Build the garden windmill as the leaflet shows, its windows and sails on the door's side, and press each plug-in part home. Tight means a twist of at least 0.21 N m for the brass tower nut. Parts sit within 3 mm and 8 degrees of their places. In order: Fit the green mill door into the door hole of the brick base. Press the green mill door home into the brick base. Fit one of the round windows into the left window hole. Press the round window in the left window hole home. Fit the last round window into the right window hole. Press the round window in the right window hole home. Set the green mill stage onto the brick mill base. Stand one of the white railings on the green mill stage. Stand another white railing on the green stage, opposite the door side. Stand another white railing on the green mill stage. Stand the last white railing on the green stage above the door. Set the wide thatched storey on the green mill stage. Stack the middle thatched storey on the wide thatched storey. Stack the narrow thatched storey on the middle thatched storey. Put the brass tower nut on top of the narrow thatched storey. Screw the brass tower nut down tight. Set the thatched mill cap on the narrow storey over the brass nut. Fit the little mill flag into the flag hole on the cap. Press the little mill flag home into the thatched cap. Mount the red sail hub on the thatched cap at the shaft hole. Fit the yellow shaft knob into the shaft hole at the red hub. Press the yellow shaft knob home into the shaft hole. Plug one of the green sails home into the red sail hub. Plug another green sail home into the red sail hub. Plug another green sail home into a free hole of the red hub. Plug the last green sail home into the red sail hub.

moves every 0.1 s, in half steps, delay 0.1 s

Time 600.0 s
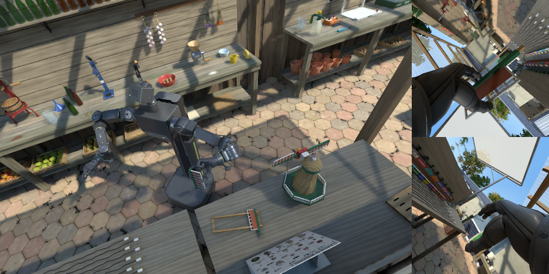C547 R268773441451566443493432427067t513499605i520579605m505579605r491534555l482533550e266739551 L469696379458500409591498458051t512493605i519429605m505429605r491464547l482465543e505743462

B508526545
L508502499 B510531554
B511536562
B511540569
B512544575
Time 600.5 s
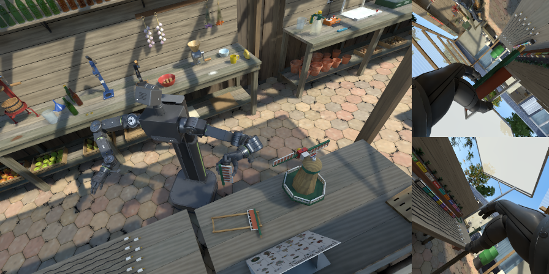C547 R297773411462566435505432427067t513499605i520579605m505579605r491534555l482533550e276739520 L506697384474501403597498474051t512493605i519429605m505429605r491464547l482465543e526743472

B513545579
B513546580
B512547580
B512546578
B512543575
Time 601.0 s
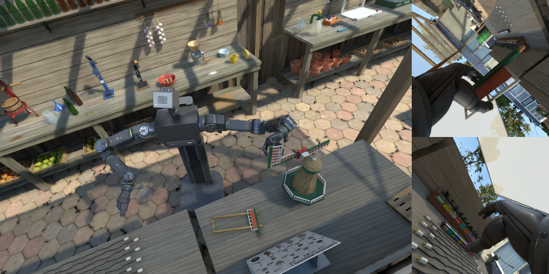C547 R356773373482566427526432431067t513499605i520579605m505579605r491534555l482533550e305738473 L564697407503501400600498503051t512493605i519429605m505429605r491464547l482465543e558743497

B512540570
B511536563
B509531554
B508526545
B506520535
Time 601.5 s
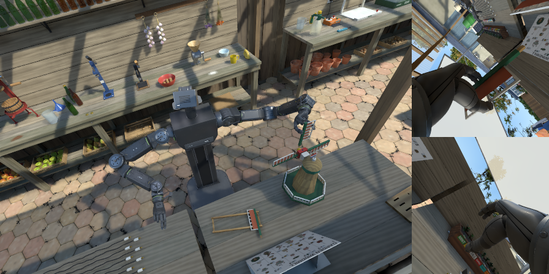C547 R413772356500566425542432440067t513499605i520579605m505579605r491534555l482533550e339738440 L607697440527501404596499527051t512493605i519429605m505429605r491464547l482465543e579743526

B504513523
B502506511
hold
hold
hold
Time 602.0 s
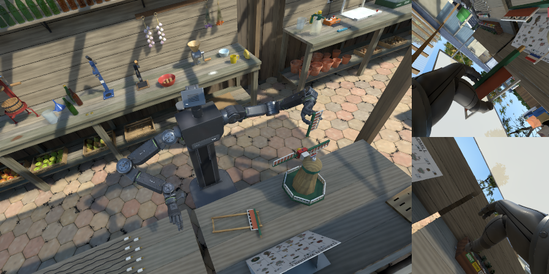C547 R431772354505566425546432443067t513499605i520579605m505579605r491534555l482533550e351738431 L618697452534500406594499534051t512493605i519429605m505429605r491464547l482465543e584743535

hold
hold
hold
hold
hold
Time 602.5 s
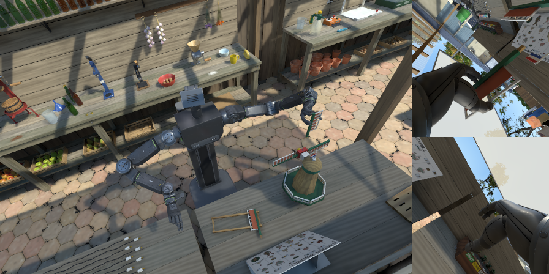C547 R431772354505566425546432443067t513499605i520579605m505579605r491534555l482533550e351739431 L617697452534501406594499534051t512493605i519429605m505429605r491464547l482465543e584743535

L496520500
L497544497
L496574495
L495590494499502498500
L494588492
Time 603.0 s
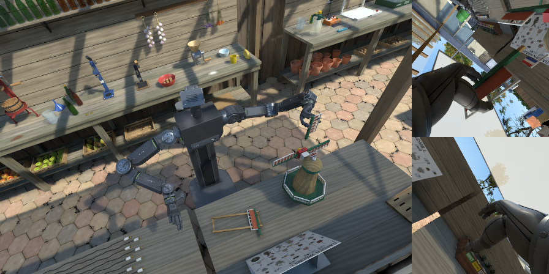C547 R430772354506566425546432443067t513499605i520579605m505579605r491534555l482533550e351739431 L617703451534500406594499534051t512493605i519429605m505429605r491464547l482465543e582748535

L495574494
L496544495
L497522499
hold
hold
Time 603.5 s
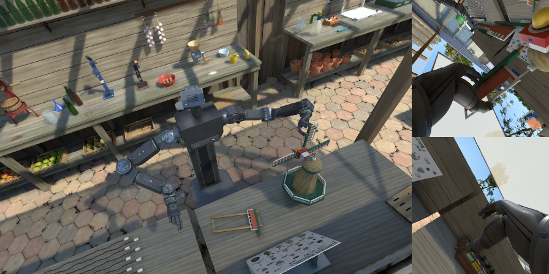C547 R430772354506566425546432443067t513499605i520579605m505579605r491534555l482533550e351739431 L617717449533500406594498533051t512493605i519429605m505429605r491464547l482465543e579757535

hold
hold
L497504503
L497510503501502502500
hold
hold
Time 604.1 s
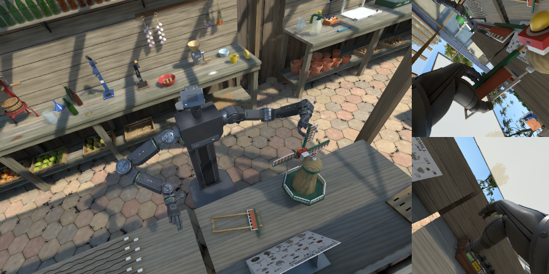C547 R430772354506566425546432443067t513499605i520579605m505579605r491534555l482533550e351739431 L616718449533500406594498533051t512493605i519429605m505429605r491464547l482465543e578758535

hold
hold
L498504501
L499506503
L499508503
L499508503
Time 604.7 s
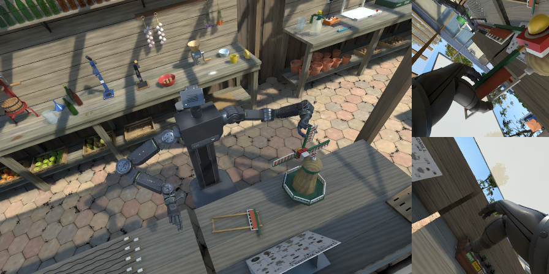C547 R430772354506566425546432443067t513499605i520579605m505579605r491534555l482533550e351739431 L616719449532501405595499532051t512493605i519429605m505429605r491464547l482465543e578758535

L498510501
L498510501
hold
hold
L499500503
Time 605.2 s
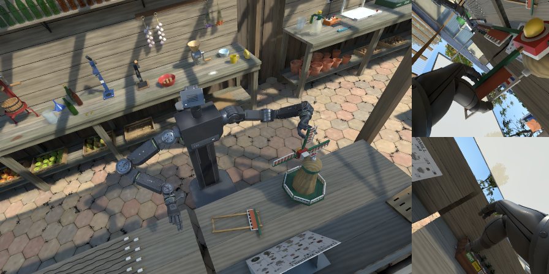C547 R430772354506566425546432443067t513499605i520579605m505579605r491534555l482533550e351739431 L617721449533501405595499532051t512493605i519429605m505429605r491464547l482465543e577759535

hold
hold
hold
hold
hold
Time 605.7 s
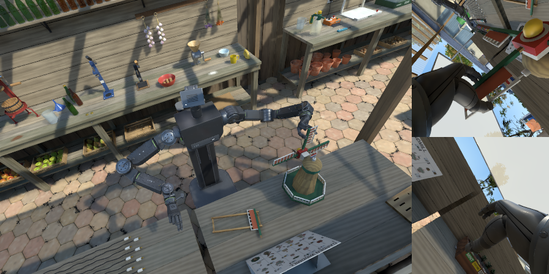C547 R430772354506566425546432443067t513499605i520579605m505579605r491534555l482533550e351739431 L617721449533501405595499533051t512493605i519429605m505429605r491464547l482465543e577759535

hold
L496504502t502466492i499518498m500517496
L496510502t504455485i499524496m499523493e496498511
L498514501t504454484i499525495e496496515
L499516503t504452482i498526494m499525492e495496518
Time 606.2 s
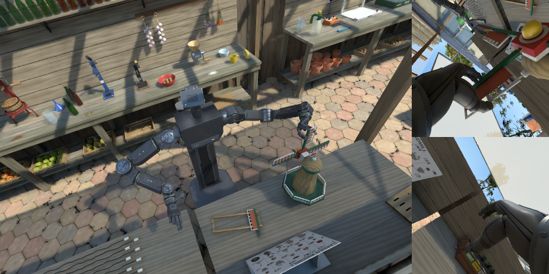C547 R430772354506566425546432443067t513499605i520579605m505579605r491534555l482533550e351738431 L617723449533501405595499533050t512492605i520430605m505430605r491464547l482465543e577760536

L499516503
L499516503
L498518501
L500520500
L503524501
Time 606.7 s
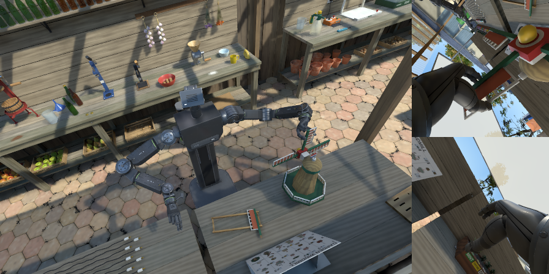C547 R430772354506566425546432443067t513499605i520579605m505579605r491534555l482533550e351739431 L616725450533500405595499533049t509492605i518430605m504430605r491464547l482465543e576760538

L503526501
Lt511453482
L503518501
Lt512452482
hold
hold
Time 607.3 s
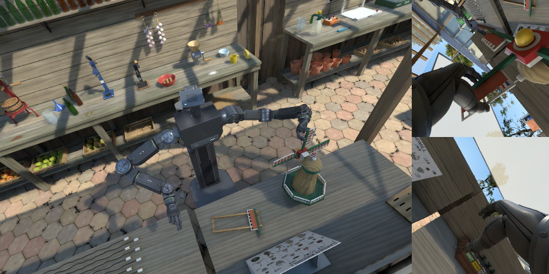C547 R430773354506566425546432443067t513499605i520579605m505579605r491534555l482533550e351739431 L616727450533500406594499533049t504492604i518430605m503430605r491464547l482465543e576761538

hold
L505506502t506475497i500513499m501513498
L508500503502500504500t501500500i500501500m500501500
L519500507495500513500t500499500
L530506513490500526500i500501500m500501500
L547516523480500544500t509484500i501502500m502502500r500502508l501502507
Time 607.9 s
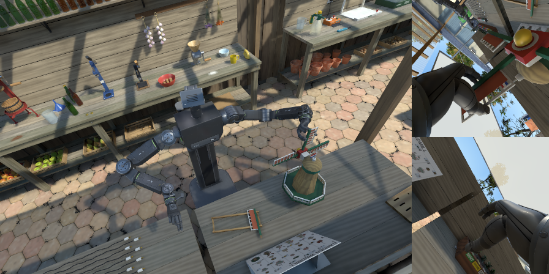C547 R430773354506566425546432443067t513499605i520579605m505579605r491534555l482533550e351739431 L618727450533500405594504533053t504495604i518429605m503429605r491464547l482465543e576761538

L561526529474500560500t509477498i501505500m502505499r500502506l501501505
L569540532471500572500t508472496i501510499m501509498r500500502l500500502
L570552530469500577500t505475496i500512499m500512498r500500498l500500498
L565564528466500581500t504476497r500500498l500500498
L557574525466498581500r500500498l500499498
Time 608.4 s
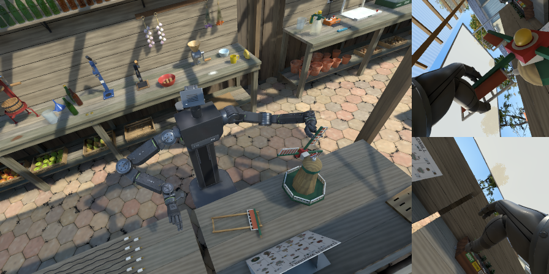C547 R430772354506566425546432443067t513499605i520579605m505579605r491534555l482533550e351739431 L631734456533498406582551527051t508491604i520428605m505428605r492466551l482467546e575766533

L547582523466498581500t503476496r500500498l500499498
L537588519467500583500
L525592513465500584500r500499498l500499498
L517594508465500584500
L503596503466498581500
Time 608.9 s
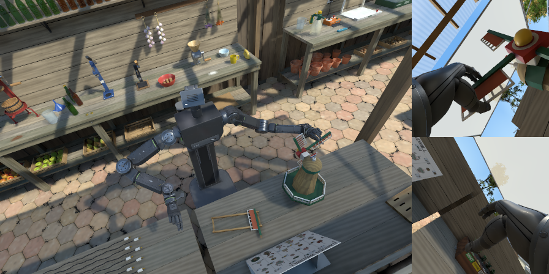C547 R430772354506566425546432443067t513499605i520579605m505579605r491534555l482533550e351739431 L641751460535495407537592509051t507491604i520428605m505428605r492465548l482465543e568777527

L493596499466500581500
L480596496466500581500
L469592490466500581500t502476496r500499499e407566478
L459588486466500581500e396564479
L450582481466500581500
